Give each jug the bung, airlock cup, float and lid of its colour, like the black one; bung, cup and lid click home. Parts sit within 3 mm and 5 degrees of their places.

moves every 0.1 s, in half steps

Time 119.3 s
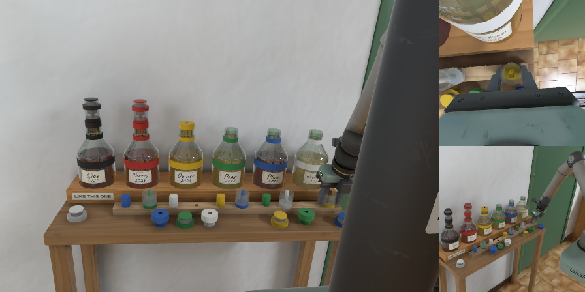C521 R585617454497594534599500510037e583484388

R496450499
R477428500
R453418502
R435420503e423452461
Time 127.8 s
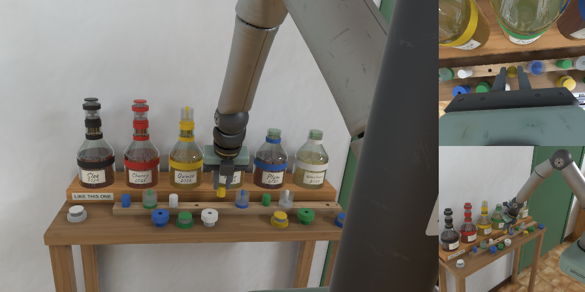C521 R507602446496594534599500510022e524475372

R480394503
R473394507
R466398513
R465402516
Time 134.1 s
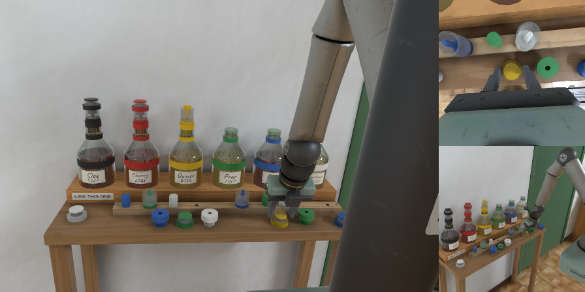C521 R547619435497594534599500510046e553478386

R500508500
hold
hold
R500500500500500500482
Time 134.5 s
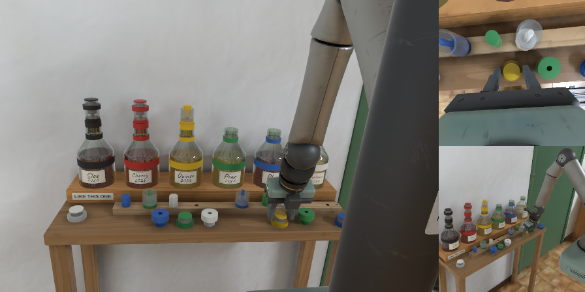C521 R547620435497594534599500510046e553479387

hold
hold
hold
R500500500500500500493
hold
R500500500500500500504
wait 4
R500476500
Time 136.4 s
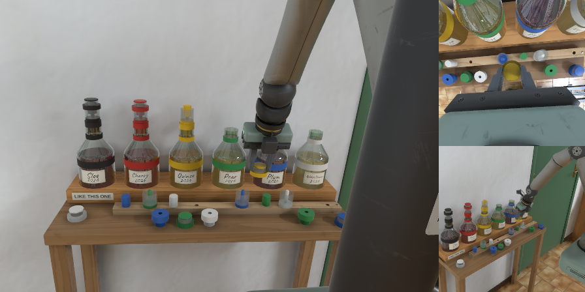C521 R529585441497594534599500510034e541463362

R434426524
R432428525
R433428527
R433430529
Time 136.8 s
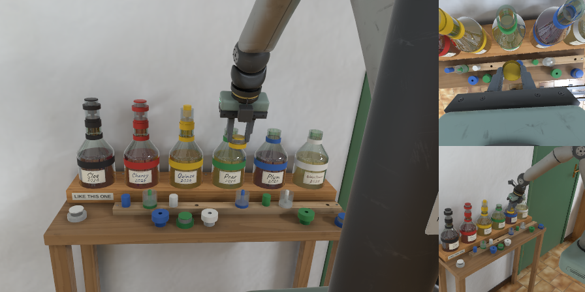C521 R514569447497594534599500510034e536461356

R429434530
R428438532
R426440535
R426444539
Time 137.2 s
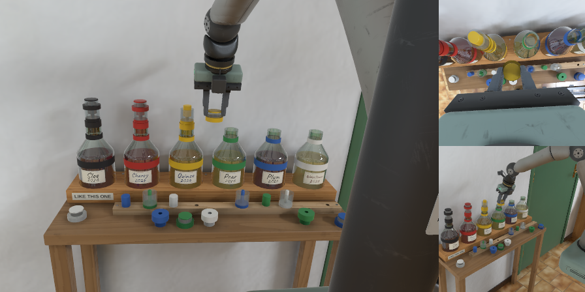C521 R497555454497594534599499510034e531463356

R425450543
R425462553
R433476560
R454496552
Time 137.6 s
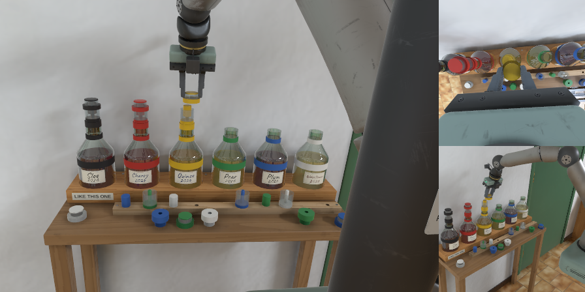C521 R482547466497594533599499510034e522471365

R477508537
R493508521
hold
R500500500
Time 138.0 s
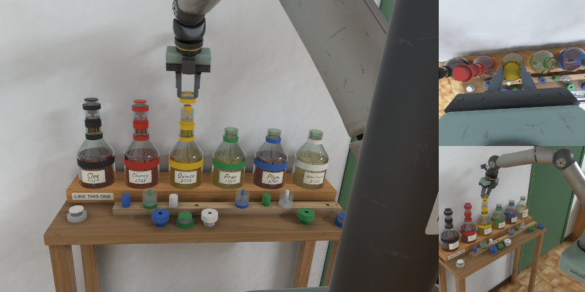C521 R480549469497594534599500510034e520475369

hold
R500502500
R500512500
R500524500
R501524502
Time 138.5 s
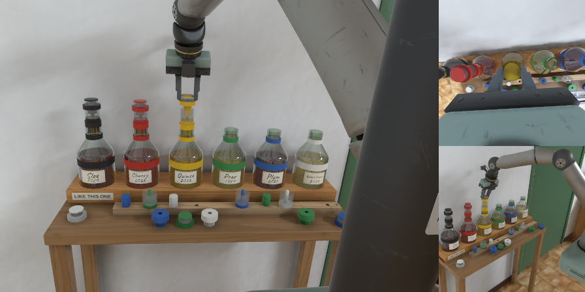C521 R480551469497594534599499510034e519476369

R500514500
R500510500
R500510500
R500516500
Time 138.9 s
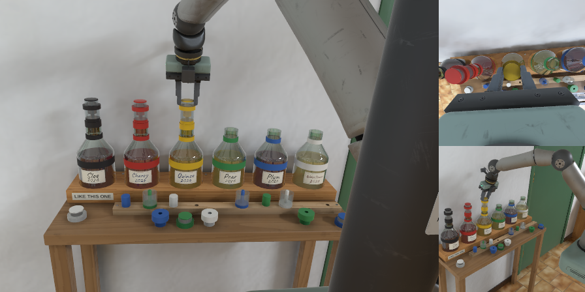C521 R480554469497594534599500510034e519476370

R500522500
R500526500
R500534500
R500534500
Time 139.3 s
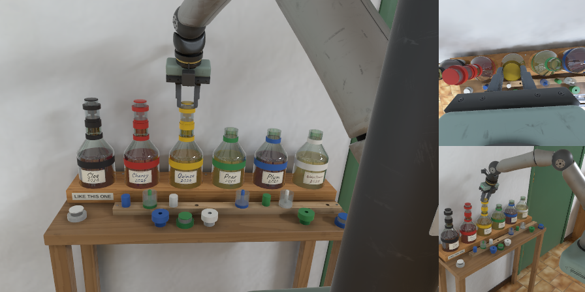C521 R480556469496593536599500510035e519476370

R500528500496500499500
R500514500
R500498500
R500496500
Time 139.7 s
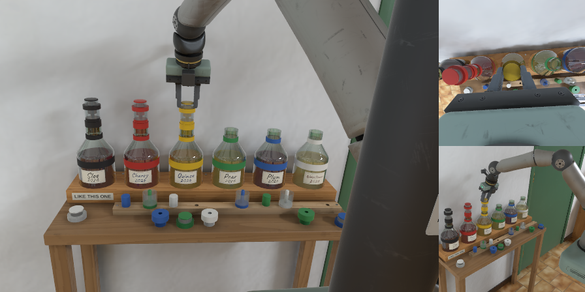C521 R480556469497594534599500510034e519476370

R500494500
hold
hold
R500500500
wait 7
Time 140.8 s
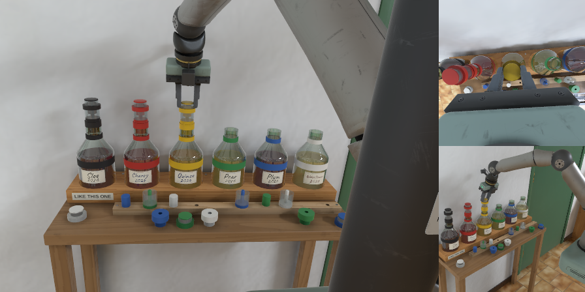C521 R480556469497594534599500510034e519476370

R500500500500500500513
hold
hold
hold
R501498496
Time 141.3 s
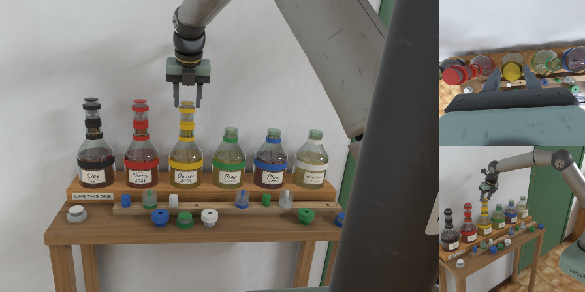C521 R480556469497594534599500510047e519476370

R502486479
R512474459
R541476443500498500500
R571490439500494500507
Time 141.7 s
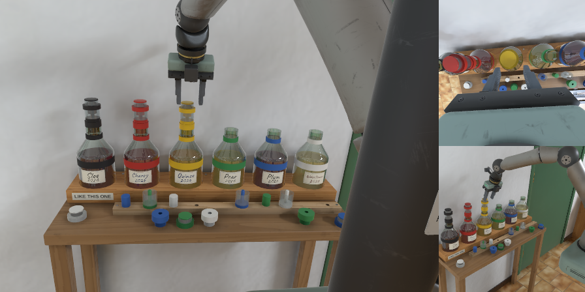C521 R484552461496594534599500511047e523470363

R589508445500492500500
R593524454498492501500
R593534462498490499500
R594540464499488498500
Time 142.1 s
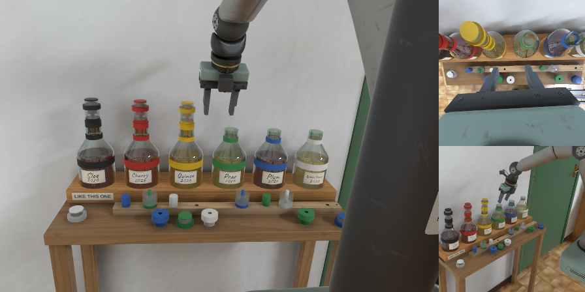C521 R505556451494594533598500518054e536461355

R591548469500488500500
R590552473498488501500
R589556476498488501500
R587560478500486500500
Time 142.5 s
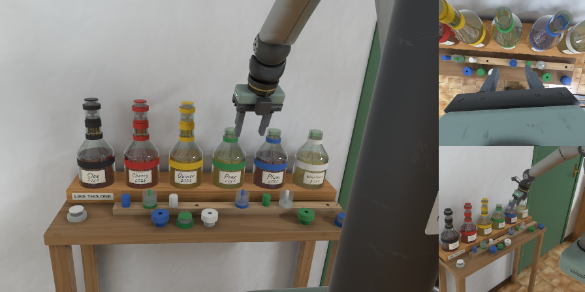C521 R525568444490594532596500527054e545459354

R584564479499486498500
R582568482499486498500
R581570484500486500500
R579572485500488500500
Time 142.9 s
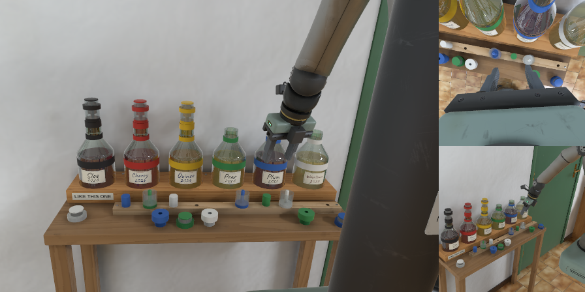C521 R543582440487594531593500537054e555461361

R575578486500488500500
R572582489500490500500
R566584492500492500500
R558582492500492500500
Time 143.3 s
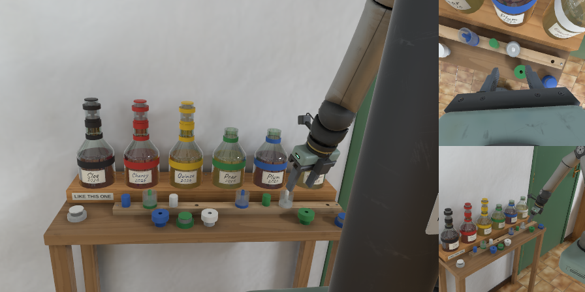C521 R559601438485594530590500544054e572468373

R540566495502494499500
R520544499
R506520498
hold
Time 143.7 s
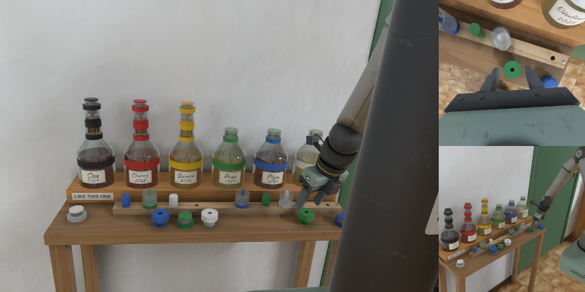C521 R565611437484594530588500547054e583475379

hold
R500500500
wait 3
R502500499
hold
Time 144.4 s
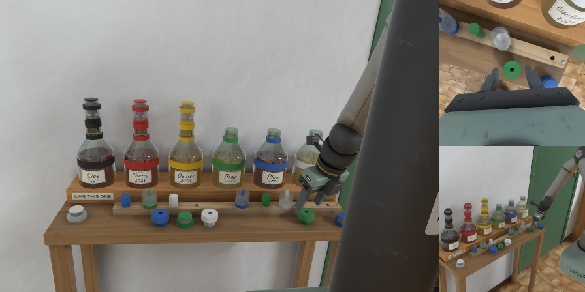C521 R565611437484594530588499547054e583475379

hold
R498504501
R498516501
R498528501
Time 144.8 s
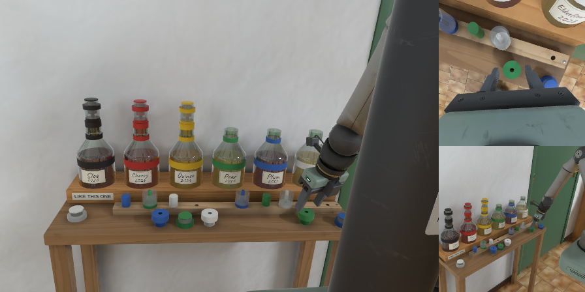C521 R565612437484594530588500547054e583476380

R500530500
R500524500
R500514500
R500506500
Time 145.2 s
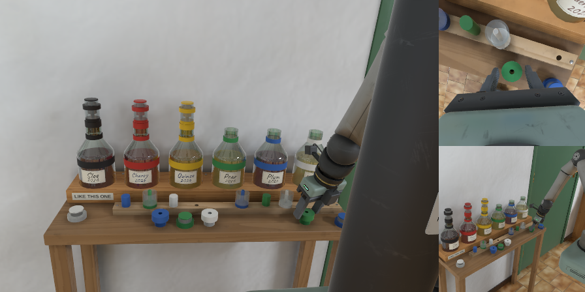C521 R565618437484594530588500547054e586480384

hold
R500502500
R500502500500500500460
R502500499500500500460
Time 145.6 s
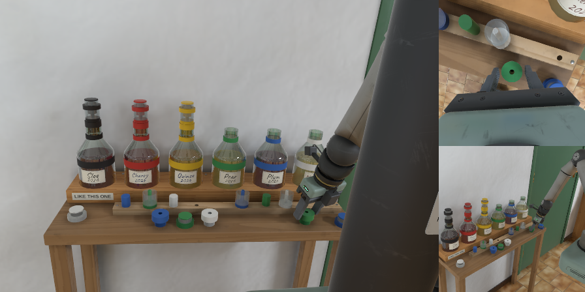C521 R565618437484594530588500547040e586481384

R502500499500500500461
R500500500
hold
hold
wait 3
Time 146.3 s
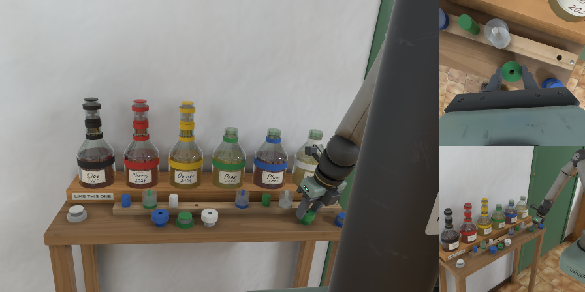C521 R565618437484594530588500547039e586481384

R500476500
R496450501
R481426505498502501500
R462414512498506501500
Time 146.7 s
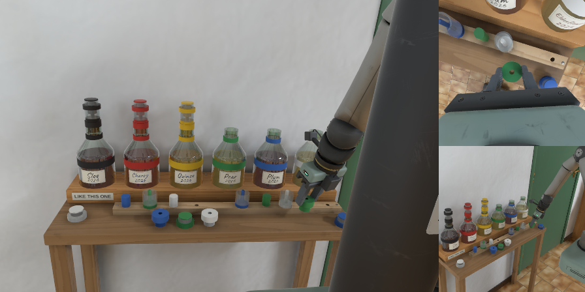C521 R562606438484594530589500546039e580473378

R451408519500510500500
R446410523500512500500
R443414528500514500500
R440418531500516500500
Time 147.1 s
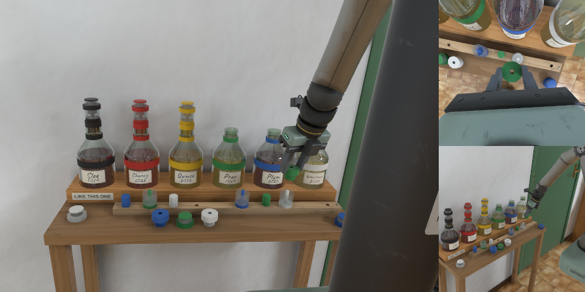C521 R550586444487594532593500537039e560463367

R437424534500516500500
R431428537499516498500
R429432542500518500500
R428438547500518500500
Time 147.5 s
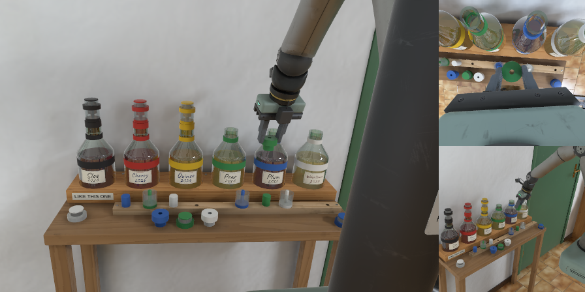C521 R534570452492594533597500524039e547461360

R427448551500516500500e448512506
R422458556500514500500
R422470565502514499500
R430484569502512501500
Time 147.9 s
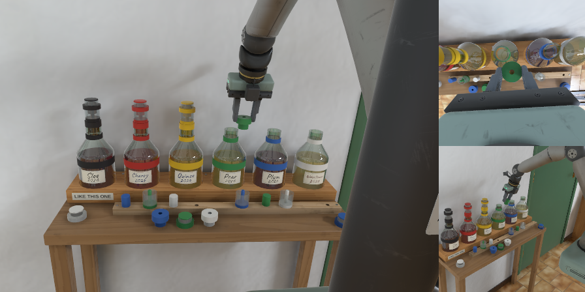C521 R518562465496594533599499513039e536466364

R451500557
R474510540501504502500
R491508521
hold
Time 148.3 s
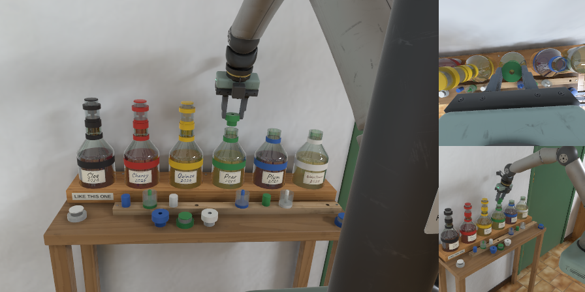C521 R512563473496594534599500510039e530472371

hold
hold
hold
R500510500
R500520500
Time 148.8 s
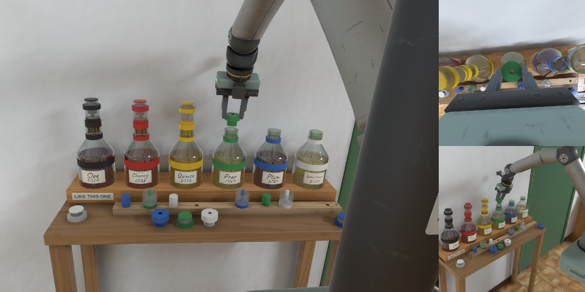C521 R512564473496594534599500510039e530472372

R500520500
R500516500
R500518500
R500524500
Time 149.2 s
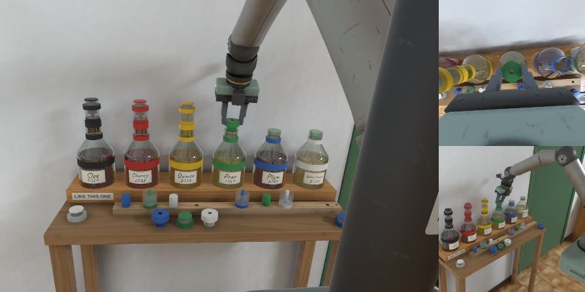C521 R512568473496594534599500510039e530473373

R500526500
R500528500
R500534500499500498500
R499544498
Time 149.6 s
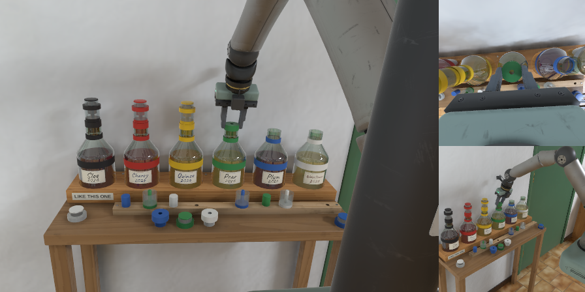C521 R512570473496594535599500510039e529474374

R500544500
R500540500
R500522500
R502504499
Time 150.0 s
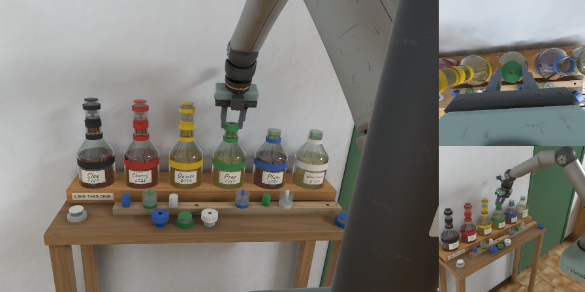C521 R512570473496593536599500510039e529473373

R502498499
hold
hold
R499498498496500499516
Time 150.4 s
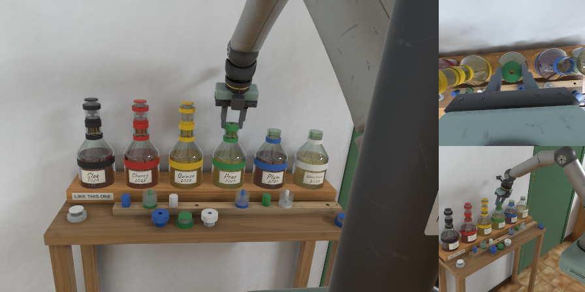C521 R512570473496593535599500510039e530473373

hold
hold
R500500500
R501494489500500500500
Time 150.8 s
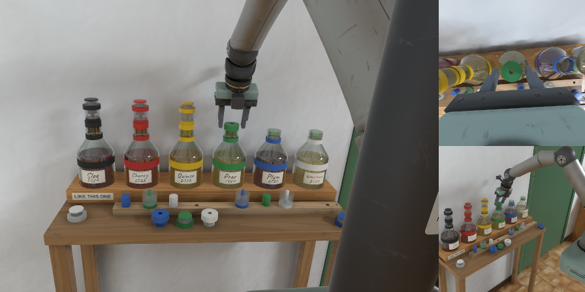C521 R512570472497594534599500510055e529473374

R502484470
R490480447
R464488429
R438504426500500500494
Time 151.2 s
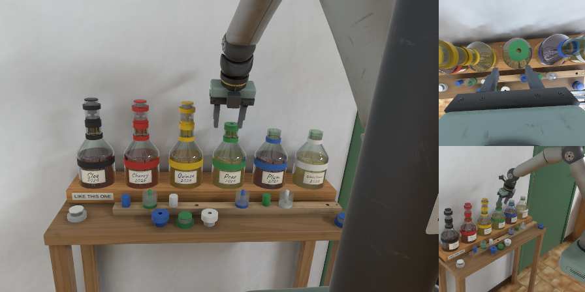C521 R507567460496594534599500510055e530468365

R423522432
R416538444
R413544453
R412552460
